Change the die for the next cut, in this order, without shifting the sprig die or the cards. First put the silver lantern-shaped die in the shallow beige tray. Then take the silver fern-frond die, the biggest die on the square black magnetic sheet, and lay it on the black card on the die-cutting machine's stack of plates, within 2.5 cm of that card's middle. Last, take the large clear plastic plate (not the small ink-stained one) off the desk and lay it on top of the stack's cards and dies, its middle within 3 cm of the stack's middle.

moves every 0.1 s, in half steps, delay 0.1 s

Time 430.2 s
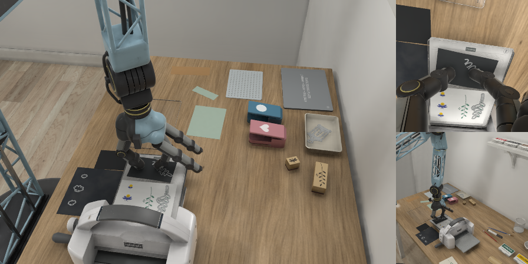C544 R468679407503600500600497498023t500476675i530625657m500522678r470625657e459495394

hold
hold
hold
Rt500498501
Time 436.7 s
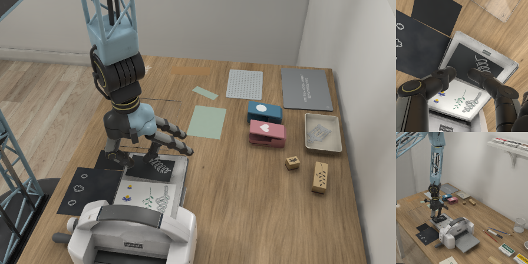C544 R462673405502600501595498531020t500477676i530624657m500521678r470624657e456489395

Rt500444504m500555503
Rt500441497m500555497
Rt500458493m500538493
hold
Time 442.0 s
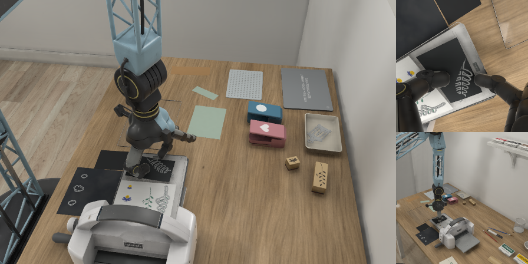C544 R471682410501600501561499579038t500468658i530623659m500530660r470622659e465498406

R500504500
R500504500
R500504500
R500504500
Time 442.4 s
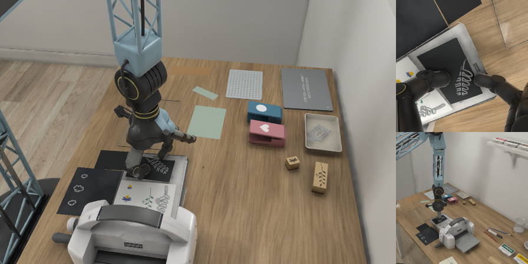C544 R471683410501600501561499579038t500468658i530623659m500530660r470622659e465499405

R500500500m500499500
hold
hold
hold
hold
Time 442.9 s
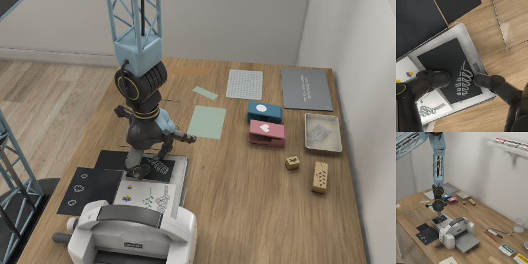C544 R471683410501600501561499579037t500469658i530623659m500529660r470622659e465499405

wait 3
R498502500
hold
R500502500t500502500i500502498m500498500r500502498
Rt500505500m500495500
hold
Rm500495500
Rt500503500m500495500
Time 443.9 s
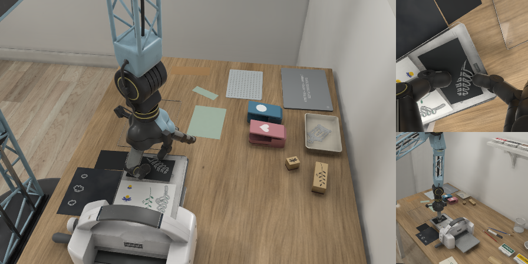C544 R471683410501600501561499579032t500471658i530622660m500526660r470621660e465499405

Rt500503500m500495500
R500504500t500503500m500495500
Rt500503500m500495500
R500502500t500504500m500494499
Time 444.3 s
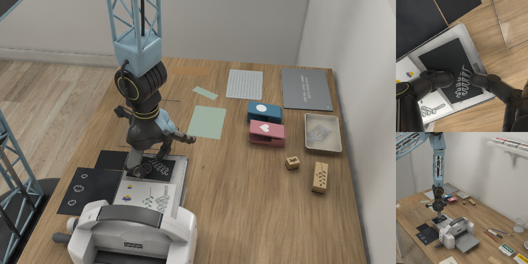C544 R471683410501600501561499579026t500474658i530622660m500523661r470621660e465499405

Rm500494499
Rt500504500m500494499
Rm500494499
Rt500504500m500494499
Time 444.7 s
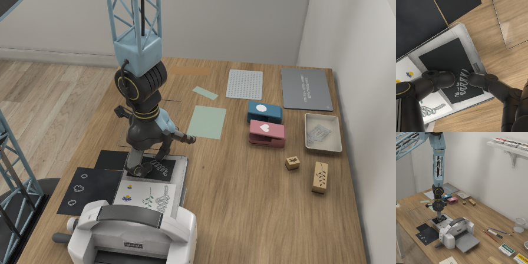C544 R471683410501600501561499579018t500477657i530622660m500518661r470621660e465499406

Rm500494499
Rt500504500m500494499
Rt500504500m500494499
Rm500494499
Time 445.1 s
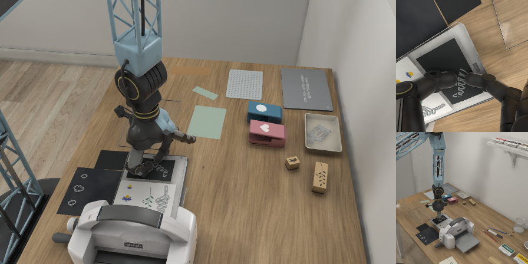C544 R471683410501600501561499579011t500480657i530622660m500515661r470621660e465499406

Rt500504500m500494499
Rm500494499
Rt500504500m500494499
Rt500504500m500494499
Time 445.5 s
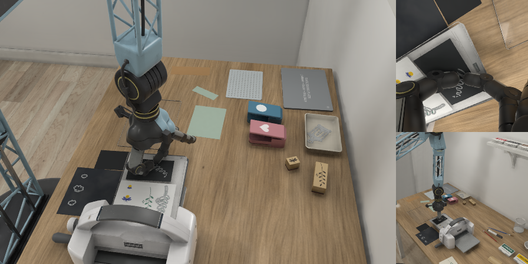C544 R471683410501600501561499579004t500484657i530622660m500511661r470621660e465499406

Rm500494499
Rt500504501m500499499
Rt500504501
Rt500504501
Rt500504500
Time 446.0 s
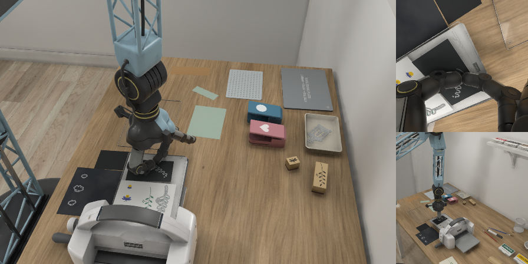C544 R471683410501600501561499579000t500488658i530622660m500510661r470621660e465499406

Rt500504500
Rt500504500
hold
Rt500499500
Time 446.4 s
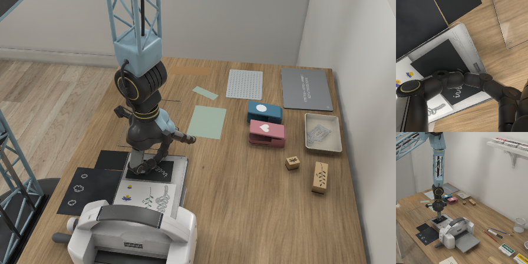C544 R471683410501600501561499579000t500492657i530622660m500511661r470621660e465499405

Rt500500499i500501499m500494497r500501499
Ri500497502r500498502
Ri500496504r500496503
Ri500496503r500496503
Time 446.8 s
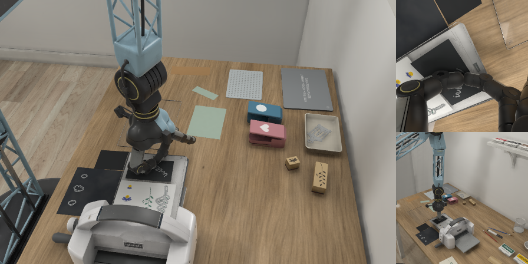C544 R471683410501600501561499579000t500491657i530619662m500511661r470620661e465499405

Rr500496503
Ri500497502r500494504
Ri500495503r500494504
Ri500495503r500495503
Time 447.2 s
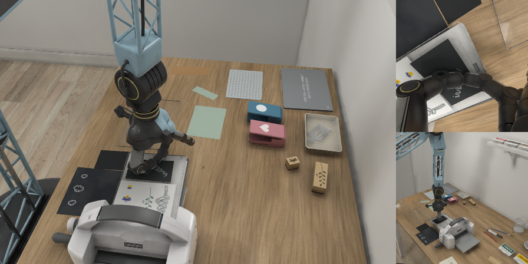C544 R471683410501600501561499579000t500491657i530615665m500510660r470614665e465499405

Ri500495503r500495503
Ri500495503r500495503
hold
hold
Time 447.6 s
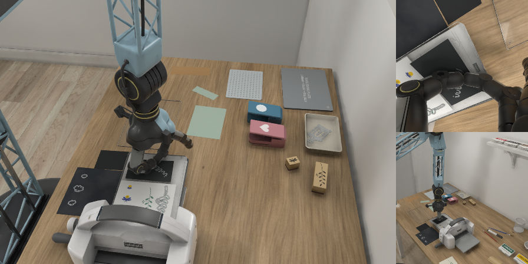C544 R471683410501600501561499579000t500491657i530607670m500510660r470607670e465499405

hold
R500500500
R500498500t500502499i500501499m500494497r500501499
R498496500t500499500i500505497m500497498r500505497
R498492500t500498501i500513491m500499499r500513491
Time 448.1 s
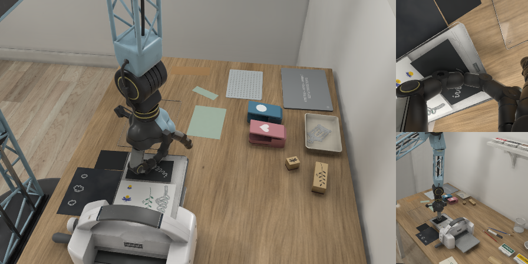C544 R471683410501600501561499579000t500491657i530606670m500510660r470606670e465499405

R500486500t500493501i500515489m500504500r500515489
R500482500t500497501i500513490m500501500r500513490
R500482500t500495500m500504499
R500484500t500498500m500501500
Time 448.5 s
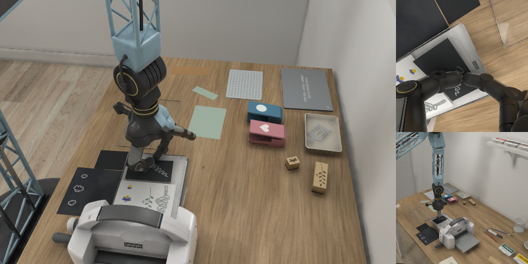C544 R471680410501600501561499579002t500487658i530623659m500512660r470623658e464496406

R500490500t500495500m500504500
Rt500493500m500507500
R500498500t500490500m500510500
Rt500488501m500511500
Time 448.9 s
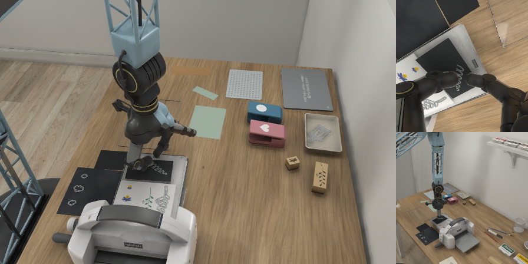C544 R471678410501600501561499579014t500481658i530624657m500518660r470625657e463494407

Rt500488500m500511500
Rt500489501m500510500
hold
hold
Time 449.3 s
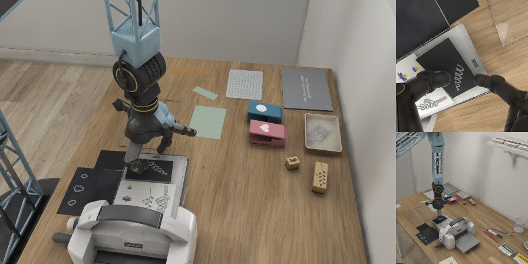C544 R471678410501600501561499579040t500468658i530624657m500531660r470625657e463494407

Rt500498500
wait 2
R499502492500504500500t500501500m500499500
R501504482500508500500t500499500m500497499r500499501
R502508470500514500500t500503499i500495504m500492497r500496504
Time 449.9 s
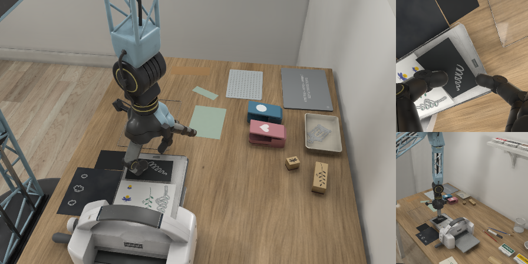C544 R471678409501600501562499579044t500465658i530624657m500533660r470625657e463494406

R501512466500516500500t500501500i500500499m500499500r500500499
R499518476498512500500i500501499m500502501r500501499
R500520488498508500500r500504497
R501514496
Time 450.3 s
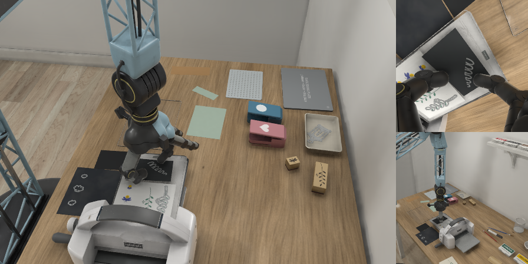C544 R471681403501600501569499572040t500466658i530623658m500529659r470621660e463497402

Rr500502498
hold
hold
hold
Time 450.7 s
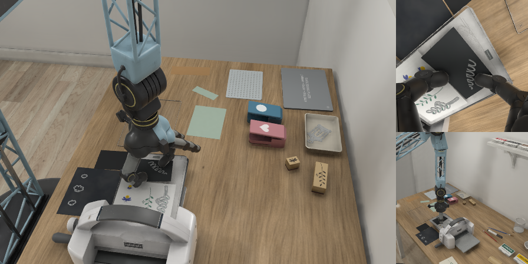C544 R471683403501600500570499571042t500466658i530624657m500531660r470625657e464498401

R500502500
R500504500
R500504500
R500504500
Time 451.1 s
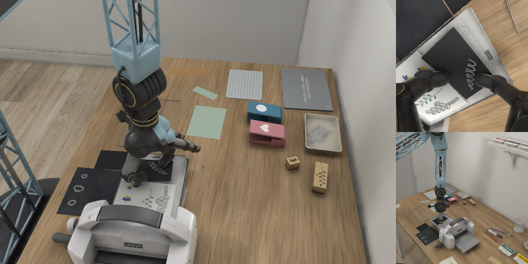C544 R471683403501600500570499571042t500466658i530624657m500531660r470625657e464499401

R500504500
R500500500
hold
hold
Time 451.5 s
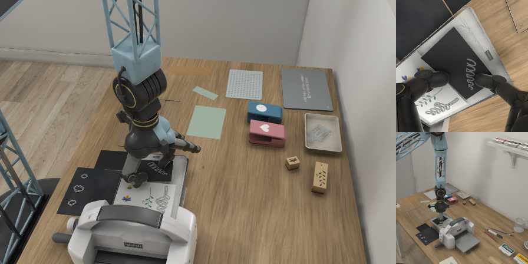C544 R471683403501600500570499571042t500466658i530624657m500531660r470625657e464499401

hold
hold
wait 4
R498500502
R493502507
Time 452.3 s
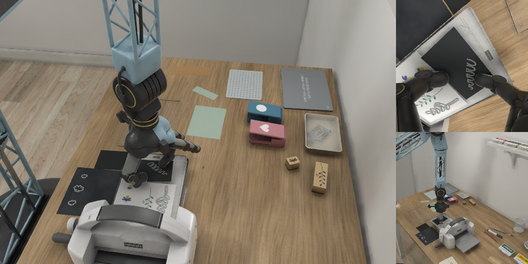C544 R471683403501600500570499571042t500466658i530624657m500531660r470625657e464499401

R489502508
R488500510
R489500508
R490502511
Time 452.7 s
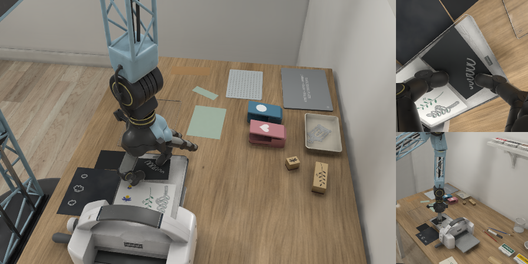C544 R469683404501600500570499571042t500466658i530624657m500531660r470625657e464499401

R488502510
R488500510t500500499
R493500507m500501501
hold
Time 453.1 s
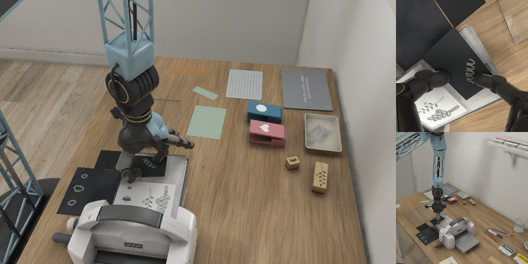C544 R467683406501600500570499571042t500466658i530624657m500531660r470625657e464499401

Rt500500501
Rt500500501
hold
R498502500
R498502500502500498500t500501500
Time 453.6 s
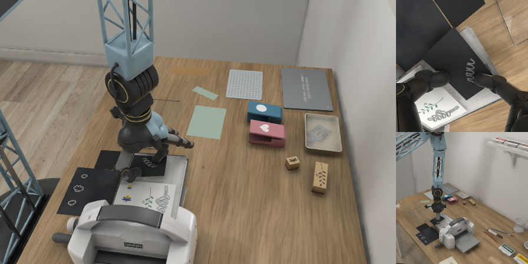C544 R467683407501600500570499571042t500466658i530624657m500531660r470625657e464499401

Rt500502500m500499500
R498502498t500503499i500496503m500495498r500496503
R498502498t500504499i500493506m500493498r500493506
R496502497i500492506r500493506
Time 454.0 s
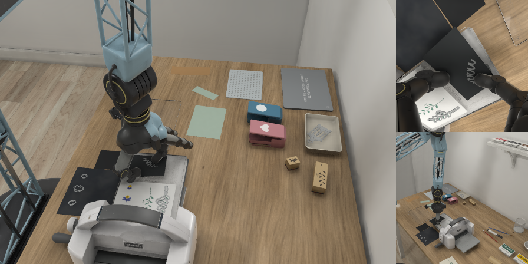C544 R466683406502600501570498571037t500468657i530622659m500529659r470622659e463499399

R497500495t500503500i500492506r500492506
R497500495i500492506r500492506
R496502497t500502500i500492505m500497500r500492506
R496502497t500503500i500492505r500492505
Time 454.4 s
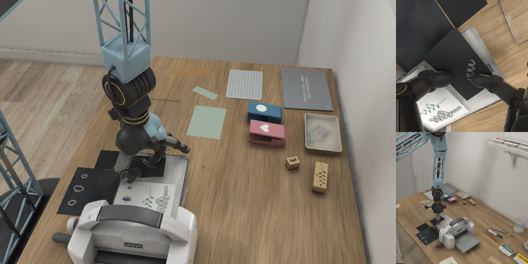C544 R466683406502600501570498571032t500471657i530612666m500526659r470613666e463499398

R496502497i500493505
R496502497i500495503m500496499r500496502
R496502497t500503499i500494503m500495498r500493504
Ri500494503r500492505
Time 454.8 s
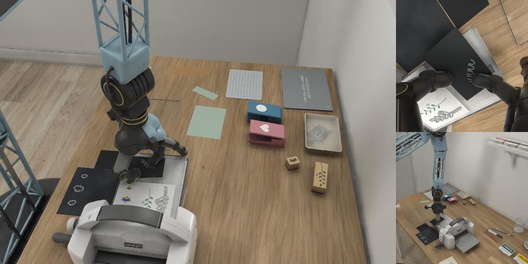C544 R465683405502600501570498571030t500472657i530604672m500526659r470609669e463499397

Rt500502500m500496499r500492505
Rt500502500i500500501r500494503
Rt500502500i500501499m500498500r500496502
Rt500503500i500499500m500497500r500495503
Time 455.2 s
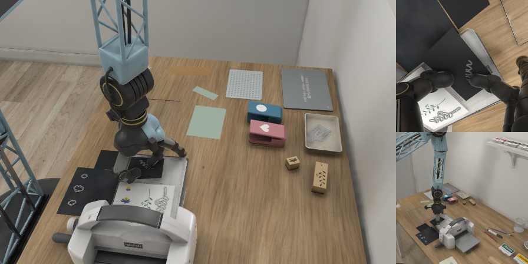C544 R465683405502600501570498572025t500475657i530601674m500522658r470605671e463499397

Ri500497501m500496499r500492504
Rt500503500i500497502
Ri500500501r500494503
Ri500503499m500497499r500497502
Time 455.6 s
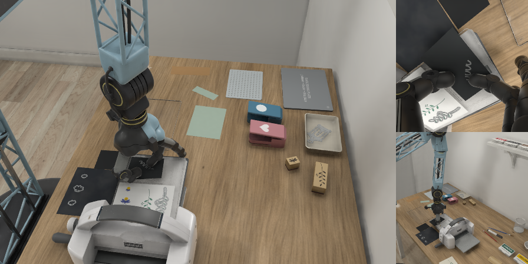C544 R465683405502600501570498572021t500477657i530598675m500521659r470604671e463499396

R500498500500500500500i500504497r500499501
R502496500t500499500i500512493m500501500r500506497
R502492502500500502500t500496501i500516490m500504501r500510494
R502488502t500492501i500516489m500508501r500516489
R503484505t500496501i500514489m500504501r500513490
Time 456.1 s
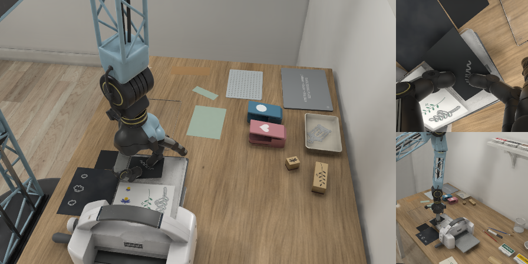C544 R465683405502600502570498572022t500476657i530610668m500521659r470610669e462498397

R504482503t500495500i500510492m500506501r500509493
R504486503t500495500m500507501r500505496
Rm500507501
Rm500505500
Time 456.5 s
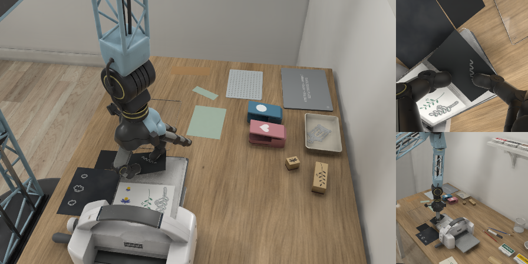C544 R466679406501600502570498572036t500470657i530625657m500529660r470623659e461495400

Rr500502498
Rm500501500
Rm500499500
hold
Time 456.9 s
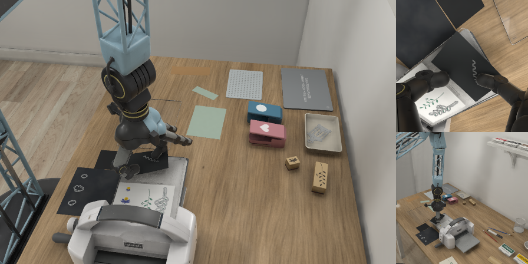C544 R466679406501600501570498572043t500467657i530625657m500534660r470623659e461495400

R500498500m500498500
Rm500498500
R502496502m500498500
hold
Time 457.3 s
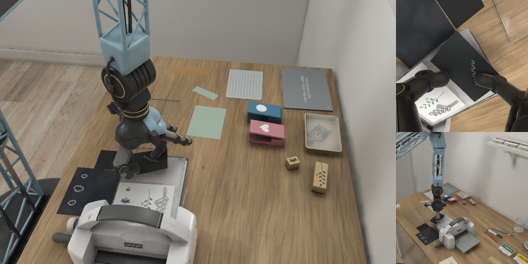C544 R466679406501600501570498572041t500467657i530625657m500532660r470623659e461495400

R502498502m500499500
R502498502
hold
R502496500
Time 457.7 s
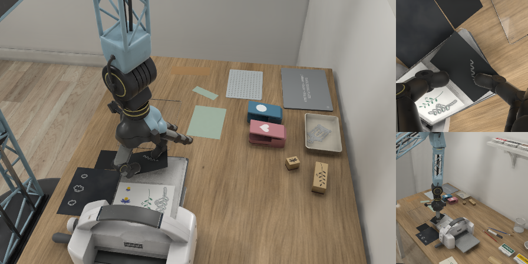C544 R467678407501600501570498572040t500467657i530625657m500531660r470623659e461494401

R502496502
R502498502
hold
hold
